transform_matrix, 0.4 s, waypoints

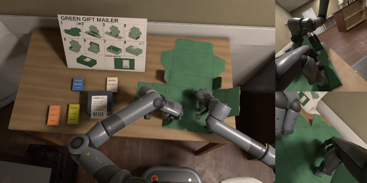R 513 -71 18, 0 1 -100, 96 28 0, 44, tips 17 5 123, 27 89 125, 6 44 75, -13 40 66. L 414 51 50, -21 -19 -96, 10 97 -21, 1, tips 17 -20 108, 23 -32 83, 6 -44 75, -13 -40 67. Base. Camera 124 204 1213, 35 2 -94, 3 -100 -2
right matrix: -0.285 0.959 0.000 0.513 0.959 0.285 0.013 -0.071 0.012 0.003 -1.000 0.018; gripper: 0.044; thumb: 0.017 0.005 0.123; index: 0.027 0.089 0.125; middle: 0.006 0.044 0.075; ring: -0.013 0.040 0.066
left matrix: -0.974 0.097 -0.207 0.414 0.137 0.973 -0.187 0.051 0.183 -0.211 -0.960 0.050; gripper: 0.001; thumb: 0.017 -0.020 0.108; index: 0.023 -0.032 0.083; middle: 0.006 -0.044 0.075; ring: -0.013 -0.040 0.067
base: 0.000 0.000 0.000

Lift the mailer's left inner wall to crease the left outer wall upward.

right matrix: -0.276 0.961 0.010 0.513 0.961 0.276 0.012 -0.072 0.009 0.013 -1.000 0.001; gripper: 0.030; thumb: 0.022 0.015 0.124; index: 0.027 0.090 0.125; ring: -0.013 0.040 0.067
left matrix: -0.976 0.092 -0.197 0.438 0.137 0.964 -0.227 0.122 0.169 -0.249 -0.954 0.075; thumb: 0.017 -0.020 0.107; index: 0.024 -0.033 0.084; middle: 0.006 -0.044 0.074
